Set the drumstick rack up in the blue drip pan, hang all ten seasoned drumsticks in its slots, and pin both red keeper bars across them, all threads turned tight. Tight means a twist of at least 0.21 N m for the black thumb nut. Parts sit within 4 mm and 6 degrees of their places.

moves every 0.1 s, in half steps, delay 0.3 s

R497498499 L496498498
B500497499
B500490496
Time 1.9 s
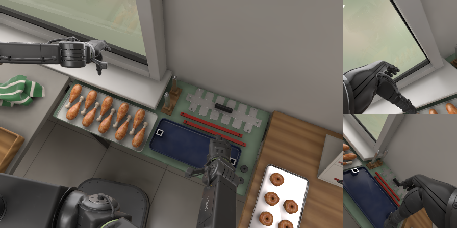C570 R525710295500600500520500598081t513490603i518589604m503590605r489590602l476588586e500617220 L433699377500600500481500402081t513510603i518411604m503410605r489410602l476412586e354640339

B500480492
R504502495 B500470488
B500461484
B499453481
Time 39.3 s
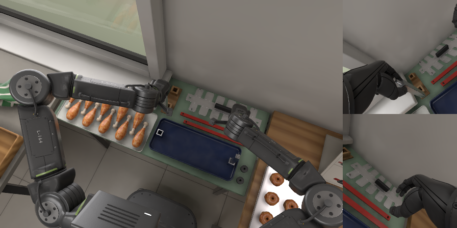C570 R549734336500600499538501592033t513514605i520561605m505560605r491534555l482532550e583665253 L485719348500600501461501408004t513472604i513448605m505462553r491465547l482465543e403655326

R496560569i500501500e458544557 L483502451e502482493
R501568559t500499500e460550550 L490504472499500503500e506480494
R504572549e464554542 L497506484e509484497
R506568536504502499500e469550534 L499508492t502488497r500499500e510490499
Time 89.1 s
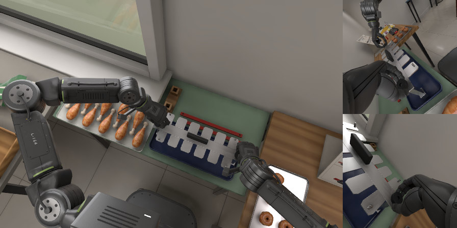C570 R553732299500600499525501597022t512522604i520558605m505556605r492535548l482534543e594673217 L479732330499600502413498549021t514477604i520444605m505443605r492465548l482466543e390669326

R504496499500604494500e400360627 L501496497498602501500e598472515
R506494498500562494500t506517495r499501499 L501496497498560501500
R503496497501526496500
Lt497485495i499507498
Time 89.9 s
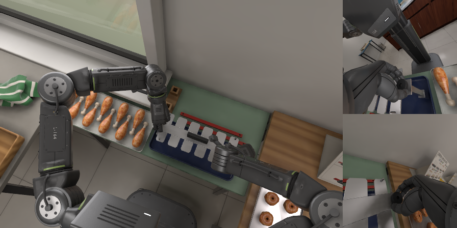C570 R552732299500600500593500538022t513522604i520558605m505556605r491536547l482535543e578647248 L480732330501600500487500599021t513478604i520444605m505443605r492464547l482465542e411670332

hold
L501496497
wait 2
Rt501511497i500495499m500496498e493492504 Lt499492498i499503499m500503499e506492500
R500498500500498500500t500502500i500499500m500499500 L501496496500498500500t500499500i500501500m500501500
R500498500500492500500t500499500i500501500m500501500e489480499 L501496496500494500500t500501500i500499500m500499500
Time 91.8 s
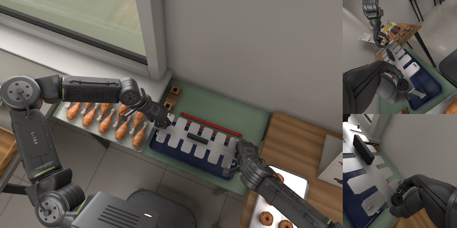C570 R552732299501600499504501600036t513515605i520563605m505563605r491534553l481534547e593668217 L480732330499600501404499529036t512485605i520436605m506437605r492466553l481467547e391662324

R498498501501396504500 L500496500501394496500l500500501
R498496501501386502500 L501496504502382495500l500500501
R498498501501376502500 L503496503503374497500l501500502
R498498501501372502500l501499500e491500592 L503496501503370497500e600488531
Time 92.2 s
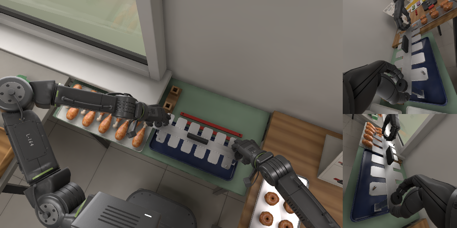C570 R553732299501600500449501586036t513515605i520563605m505564605r491534555l482534549e594673213 L480732329498600500404498474036t512485605i520436605m506437605r492466555l482467548e389659323

R497498499501370504500e485492604 L502498499502370499500l500500501e634444520
R497496499501370502500 L499498498502372499500e658406499
R495498498499372503500l500500501e464466616 L497498499503372501500e671390475
R493500498498374501500e437410630 L496496499503374503500e670392452
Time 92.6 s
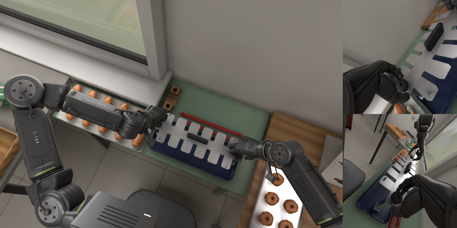C570 R553732299501600500406501535036t513515605i520563605m505564605r491534555l482533550e594674224 L480732329500600499443499418036t512485605i520436605m506437605r492466556l482467550e397662327

R497498499497400499500e429390613 L496496499503398503500e636418451
R502494499499440496500 L496496499501438504500
L496496499501472502500
hold
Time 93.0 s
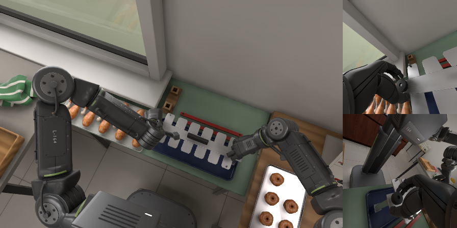C570 R552732299498600501407498462036t513515605i520563605m505564605r491534555l482533550e589668242 L480732329501600499511499401036t512485605i520436605m506437605r492466556l482467550e422646325

hold
hold
R499498498500500500500
hold
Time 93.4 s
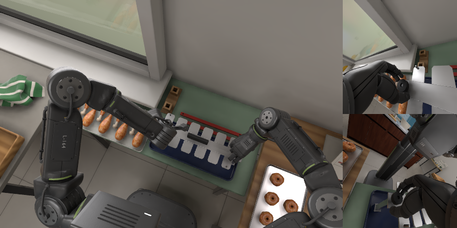C570 R553732299499600500420499440036t513515605i520563605m505564605r491534555l482533550e582658250 L480731329500600500538500408036t512485605i520436605m506437605r492466556l482467550e432640320

L495500498
L496502499
R497500499
hold
hold
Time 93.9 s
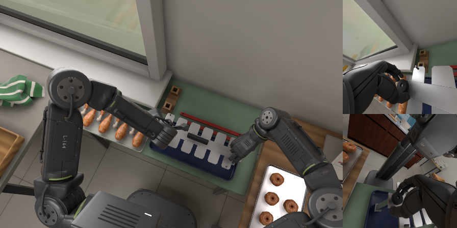C570 R553732299499600500420499440036t513515605i520563605m505564605r491534555l482533550e582658250 L480731329500600500538500408036t512485605i520436605m506437605r492466556l482467550e432640320

hold
R497498499500502500500t500504500i500498500m500497500 L499498496500502500500t500496500i500504500m499504500e506492494
R497498499500504500500t500509500i500492500m500492500 L499498496500504500500t500494500i500510500m499505500e509486489
R497498499500508500500t500503500i500499500m500499500 L497498499500508500500i500506500m500505500e511482483
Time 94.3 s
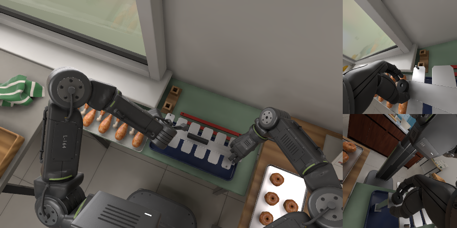C570 R553732299499600500420499440036t513515605i520563605m505564605r491534555l482533550e582658250 L480732330500600500538500408036t512485605i520436605m506437605r492466556l482467550e432640321

R499498496500512500500t500508498i500497499m500497499r500500499l501500499 L497498499500512500500t500495500i500506500m500505500e504484488
R499500496500522500500t501513496i499495499m500496498r500500497l501500498e513514483 L497498499500522500500t501500500i500501500m500505500
R497500497500538500500t501519494i499490498m500490497e524524466 L497500499500540500500t501493499i499505499m500502499r500500499
R497500499502572499500t502516495l501500498e542546433 L497500499500572500500t501485496i499508498m500504498r500500498l500500498e442502509
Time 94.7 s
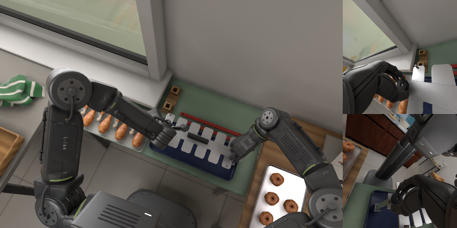C570 R553732300499600500419499442027t513520605i520560605m505560605r491534555l482533550e582658250 L480732329500600500535500406026t512481605i520443606m505442605r492466556l482467550e433638319

R497498499502604499500r500500498l501500498e553562402 L499500498500604500500t501482495i499510497m500505497r500500497l501500498e393528526
R499498498500628500500r500500498e552570381 L499498496500626500500m500506497e343568541
R499498498500638500500r500500498l500500498 L499498496500636500500t501482494i498511496m500507497r500500498l501500498e315606540
R497498499500640500500m500493498r500500498l500500498 L497498497501638497500r500500498e315620521
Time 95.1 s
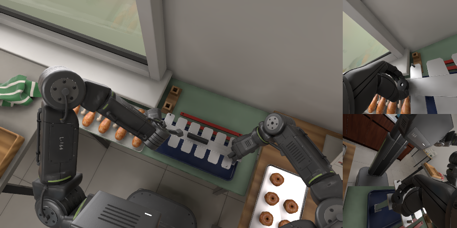C570 R553732299499600500406499466021t512524603i520558605m505557604r491534553l483533548e586661245 L480732330500600500509500400022t513479605i520443606m505444605r492466554l482467549e430637318

R497498499503638501500e513524396 L496498499501638497500i498511497r500500498l500500498e342614501
R497498497503630501500t502517495r500501498l500500498e508528413 L494498500501632497500r500500498l500500498e378592489
R497498497503624503500e505532435 L496498501501626497500e428552487
R497498499503616501500 L499498503501616496500r500500498l500500498e463528491
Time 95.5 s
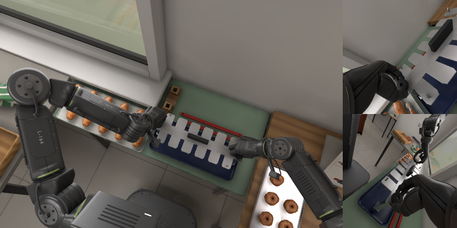C570 R553732299501600500405501532021t513523604i520558605m505557604r492534551l482533546e593669225 L480732329498600499445499417022t511478604i520444605m505444604r492467552l483467547e403650324

R497498499503612501500t503516495r500501498l500501499 L501498504499610496500
R498498501502612499500 L501498504499608496500
R496498501502620499500 L501498502499618498500t502483495r500499499l500499499
R497498503502628499500 L501498497497628499500
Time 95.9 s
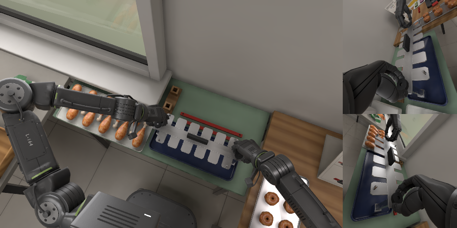C570 R553732299501600499458501591021t512524604i520558605m506557604r492535549l482533544e594673213 L479732329498600501401498484022t512478604i520443605m505444604r492467549l482467545e387661323

R497498503504636499500e489470610 L501496496496636499500e569552535
R495500504502638499500e465420645 L501496496496640499500
R497500503501640497500e425356669 L501496496496640499500r499499499l500499499e607512535
R502498499499634496500e394334665 L501496496496634499500e617482526
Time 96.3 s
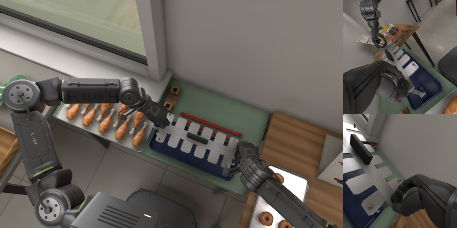C570 R553732299500600499525501597021t512523604i520558605m506557604r492536547l482534543e594673217 L479732330499600503413498549022t512478604i520443606m505444604r492466548l482466544e390669326

R508496497499598492500t505516495i499492498l500501500e405372617 L501496496496596501500
R506496498499556492500 L499496496498552501500e560476507
hold
hold
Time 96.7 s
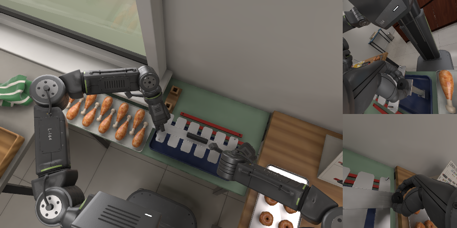C570 R552732300498600500585501552021t511524604i520558605m505557604r492536547l482534543e586656241 L480732330501600501473500596022t512478604i520444606m505444604r491465547l482465543e405672331

R503498497 L501496497
hold
hold
hold
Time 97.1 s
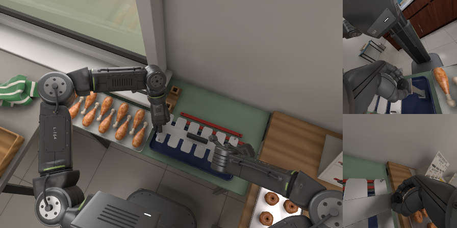C570 R552732299501600501592499538022t513523604i520557605m505557604r492536547l482535543e578647249 L479732329501600500487500599022t512478604i520444606m505444604r491465547l482465543e411669332

L501494497
hold
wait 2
Rt503513497i499494499m499495499e496494501 Lt502487497i499509498m500505499r500499500
R502498499500498500500t501504499i500498499m500498499e494490500 L499498496500498500500t501496499i500503499m500502499e504492499
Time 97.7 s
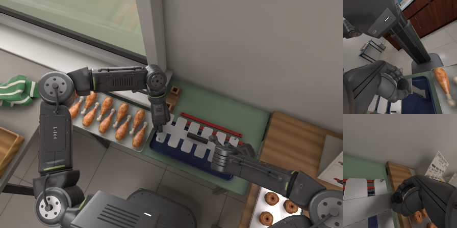C570 R552732299501600500593499538022t513523604i520558605m505557605r492536547l482535543e578647249 L480732330501600500487500599022t512478604i520444606m505444604r491465547l482465543e412669332

R502498499500492500500t500499500i500501500m500501500e495490498 L499498496500492500500t500501500i500499500m500499500r500501500
R502498499500482500500t500499500 L499498496500482500500t500501500i500498500r500501500
R501500497500448500500t500499500i500502500m500502500 L499498498500448500500t500501500i499498500m500498500
R499500498500414500500t500499500i500503500m500503500e549526420 L499500498500414500500t500502500i500498500m500497500e434490487
R497500497500386500500t500497500i500504500m500504500e574568382 L497500499500386500500t500505500i500494500m500494500r500500501l500500501
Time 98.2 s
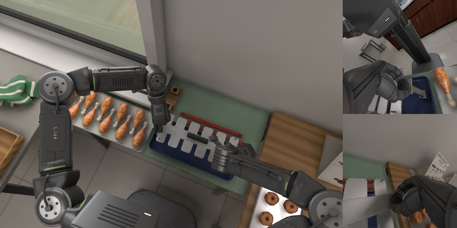C570 R553732299501600500592499539024t513521604i520558605m505557605r492536547l482535543e577646248 L480732329501600500486500599024t512480604i521443606m505443605r491465547l482465543e412668331

R499500496500374500500i500502500e582606358 L497498497500374500500m500496500
R501498496500370500500e570628353 L499498496499372498500t501503500m500497500r500501505l500501503e415474468
R505498496503372501500e548622369 L499498498499372498500i499499500r500501504l501502505e428480468
R504498499504382501500t500499500m500501500r500500501l500500501e527598400 L499498498499382496500e448472471
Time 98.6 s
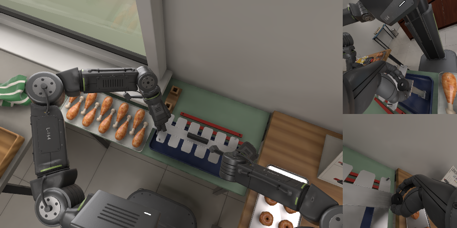C570 R553732300501600499569500572029t513519604i520561605m505560605r492536547l482535543e584649238 L480732330500600501448499586030t512482604i520440606m505440605r492465548l482465543e403666330

R504496499504392501500i500501500r500498503l500499503e511568435 L499496498501392496500r500500502l500500503e476452474
R502496499504400501500t500498500m500501500r500499505l500499502 L499496496501402496500l500500501e487458481
R502496499503402503500r500499503l501499504 L500498494499404498500r500500502l500500501e487500494
R501498502503402503500 L500498494499404498500r500500502l500500501e489534506
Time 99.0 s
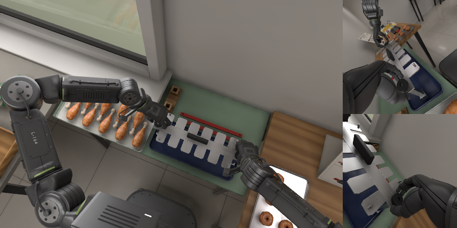C570 R552732299501600499504501600033t513517604i520562605m505562605r492536547l481535543e593668216 L480732330498600501404498529036t513485604i520436606m506437605r492466552l482467547e391662324

R501498502501396502500r500500502l500500502 L502498499501394497500
R499498503501386502500l500500501 L501496504503382497500r500500501
R498498501501376502500l500500501 L503496503503374497500e570508531
R497498499501372504500r500500502l500500501 L503496501503370497500e600484531
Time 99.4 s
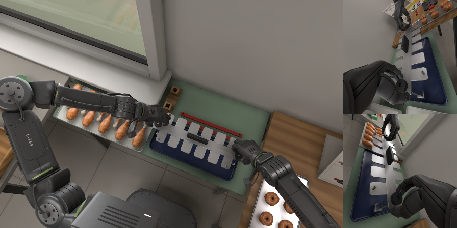C570 R553732299501600500449501586035t513515604i520563605m505563605r492534552l482533547e594672213 L479732329498600500404498474036t513485604i520436606m506437605r492466554l482467549e388659323

R497496499501370504500l500500501 L501498497503370497500e634444520
R497496499501370502500e478494609 L499498498502372499500e658410499
R496498499501372502500r500500501e464466618 L497498499503372501500e669390476
R494500500500374500500e437408630 L496496499501374504500e670390454
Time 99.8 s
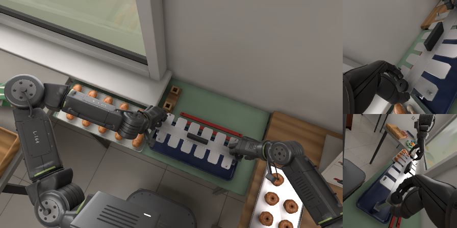C570 R553732299501600500410501543035t513515604i520563605m505563605r492534553l482533548e594673224 L480732329499600500435499424036t513485604i520436606m506437605r492466555l482467549e397662327

R497498499499400498500e428390611 L496496499503398503500e634416452
R502494499499440496500l501499501 L496494499503438501500
hold
L497498497501492502500
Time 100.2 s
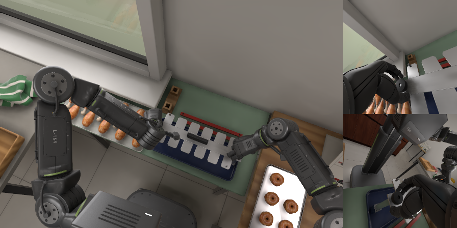C570 R553732299498600501407498462035t513515604i520563605m505563605r492534555l482533549e589668242 L480732329501600499512499401036t513485604i520436606m506437605r492466555l482467549e422647325

hold
hold
R499500498500500500500
hold
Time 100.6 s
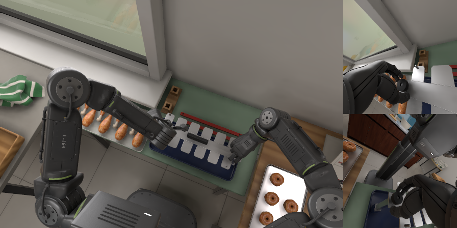C570 R553732300499600500420499440035t513515604i520563605m505563605r492534555l482533550e582658250 L480732329501600501538500407036t513485604i520436606m506437605r492466555l482467549e432641321

R497498497 L496500499
hold
hold
hold
R497498499500502500500t500503500i500498500m500497500 L497500499500502500500t500497500i500504499m500503500l501501501e505494496
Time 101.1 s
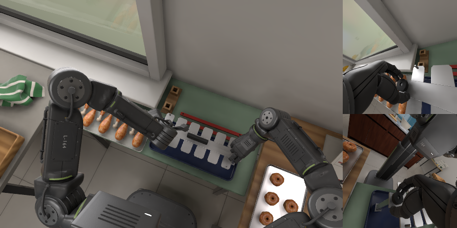C570 R553732299499600500420499439035t513515604i520563605m505563605r492534555l482533550e582658250 L480732329500600501538501407036t513485604i520436606m506437605r492466555l482467549e432641321

R497498499500504500500t500509500i500492500m500492500 L497500499500504500500t500491500i500506499m500508500e508488491
R497500499500508500500t500502500i500500501m500500501 L497500499500508500500t500490500i500505500m500509500e508482487
R497500499500512500500t500506499i499499500m500499499r500500499l500500499 L497500499500512500500t500496500i500504500m500504500e504484488
R497500499500522500500t501511497i499497499m500497498r500500497l500500498e513514483 L498500501500522500500t500502500i500504500m500499500
R496500499500538500500t502519495i499490498m500490497e523526469 L496500501500538500500i500502500
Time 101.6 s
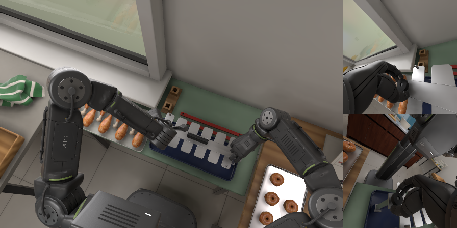C570 R553732299499600500420499441026t513520604i520559605m505559605r492534555l482533550e582658250 L480732329500600501537501407027t513480605i520440605m506442605r492466555l482467550e432640320

R496500499500572500500i499490498l501500498e541546435 L498500501500572500500t500491498m500504499l500500499
R497498499500604500500t501512497i499492498m500493498r500500498l501500498e551562402 L497498499500604500500t501483496i500505499m499508498r500500498l500500498e391528527
R499498496500628500500t501510498i499493499m500494499r500500498e552570381 L499498496500628500500t501479494i499508498m499510497e341572542
R499498498500638500500t502513496m499494498r500500498l500500498 L497498497499636498500i499509497r500500497l501500498e311606539
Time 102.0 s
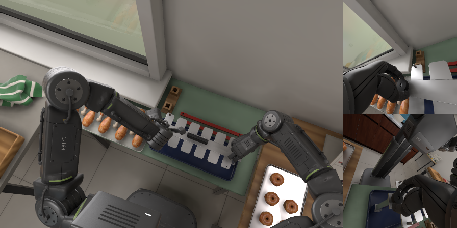C570 R553732299499600500413499450023t513524603i520559605m505559604r492534553l482533548e584659247 L480732330499600500526501403026t513481605i520443605m506442605r492466555l482468550e432637319

R497498499502640499500t503515495i499492498m499493498r500500498l500500498 L496498499501638497500t501481494i499510497m500511496l501500498e314620519
R497498499503638501500t503517495r500500498e516522397 L494498500501638497500r500500498e339614498
R497498499503630501500t503517495i498490498m500492498r500500498l500501498e509528415 L494498502501632497500m500510496r500500498l500500498e380596488
R497498499503624503500i498490498r500501498e505534435 L496500501501626497500r500500498l500500498
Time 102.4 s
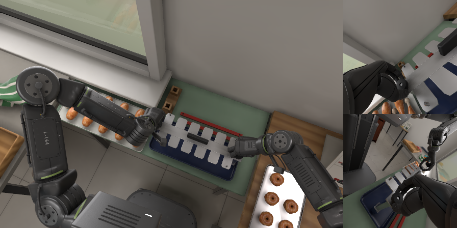C570 R553732299501600500403501523022t512523604i520558605m505557604r492534551l483533546e592669230 L480732329499600499453499412022t513478604i520443605m504444605r492467553l483467548e411645324

R497498499503618501500 L499498503501618497500e463528491
R497498499503612501500 L499498504501612496500t500481494r500500498l500499498
R498498501503610501500 L501498504499608496500
R497498503502618499500r499501499l500501499 L501498502497616497500
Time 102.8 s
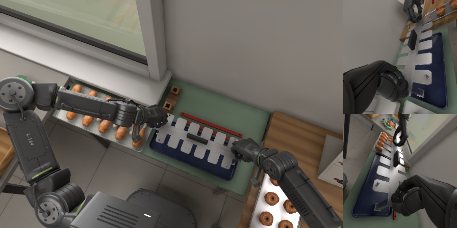C570 R553732299501600500444501583021t512524604i520558605m505557605r492534548l482534544e594673215 L479732329498600501405498468022t514478604i520443605m505444605r492467550l482467546e389661323

R497498503502630499500 L500498500497628499500
R499498503502638499500e488468612 L499498498497638499500r500499499l500499499e569550535
R495500504502640499500e466420647 L499498498497640497500
R496500501499638498500e424358672 L501498496496640499500e608512531
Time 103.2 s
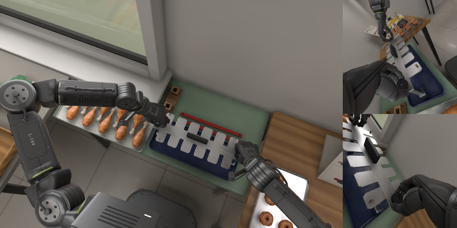C570 R553732299500600499506501600021t512523604i520558605m505557605r492535548l482534543e594674214 L479732330499600502405498531022t514478604i520443605m505444605r492467549l482466544e388667324

R502498499498632494500e394334665 L501496496496634499500e617482526
R506496498499598492500e405372617 L499496496498596501500t499481494r499499499
R506496498499556492500t506517494r500501500 L499496498498554501500e553478505
hold
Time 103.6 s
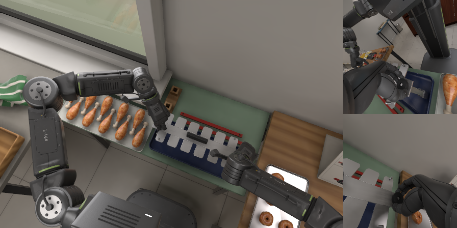C570 R552732300497600500568502573021t511524604i520558605m505557605r491535547l482535543e590663234 L479732330501600502447499585022t513478604i520443605m505444605r492466548l482466543e400673330

hold
Lr500499500l500499500
hold
hold
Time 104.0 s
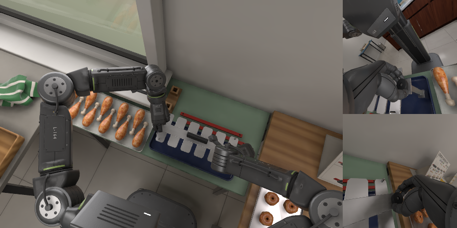C570 R552732300500600501592499539021t512523604i520557605m505556605r491536547l482535543e579648248 L479732330501600500487500599022t512478604i520443605m505444605r491465547l482465543e411670332

hold
L501496497
hold
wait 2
R501498497t503514496i499493498m500495498e494494502 L499494496500498500500t501485496i499507498m500507497
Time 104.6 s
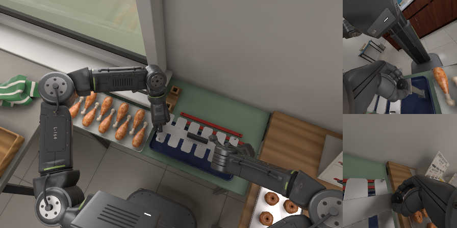C570 R552732299501600500592499538021t512523604i520557605m505556605r491536547l482535543e578647249 L480732330501600500487500599022t512478604i520443605m505444605r491464547l482464543e411670332

R501498497500498500500t501505499i500498499m500498499e492488501 Lt500495499i500503499m500503499e502488499
R501498497500494500500t500499500i500501500m500501500e491484499 L499494496500492500500t500501500i500499500m500499500
R501498497500482500500t500499500i500501500e495484491 L499496498500482500500t500501500m500499500
R501498497500448500500t500499500i500502500m500502500 L499496498502448499500t500501500i500498500m500498500
R499498498500412500500t500499500i500503500m500503500e552530419 L499498498502412499500t500502500i500497500m500498500e433488485
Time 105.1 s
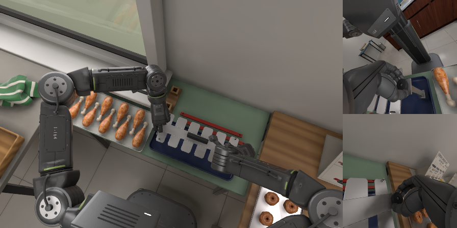C570 R553732299501600500592499539023t512522604i520558605m505557605r491536547l482535543e578646249 L480732329501600500487500599023t512479605i520443605m505443605r491464547l482464543e411669332

R499500496500386500500t500495500i500505500m500506500r500499501l500500501e581580379 L499498498500386500500t500506500i500494500m500495500r500500501l500501501
R499500496500376500500t500494500r500500503l501498502e590616355 L499498496499374498500t501505500r500501504
R501500496502372499500i500502500r500498505l500499504e572630353 L499498498499372498500i500498500r500501503l500501503e417474467
R503498497503374501500t500498500r500499503l500499503e548622367 L499498498499372496500r500501506l501502505e426480468
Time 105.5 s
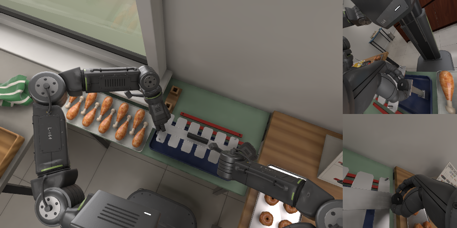C570 R552732300500600500575500566028t512520604i520561605m505560605r491536547l482535543e580645243 L480732330500600501456499590028t512481605i520440605m505441605r491464547l482464543e406667330

R504496499504382501500r500498503e526598398 L499498498499382496500m501499500r500501504e448472471
R504496499504392501500r500499503l500500501e513568432 L499496496501392496500r500501504l500500502e476452474
R504498501504400501500l500500501 L498498494499402496500r500500502l500500501e492458482
R504498501503402503500m501500500l500500501 L500498494499404498500t500499500l500500501e485500494
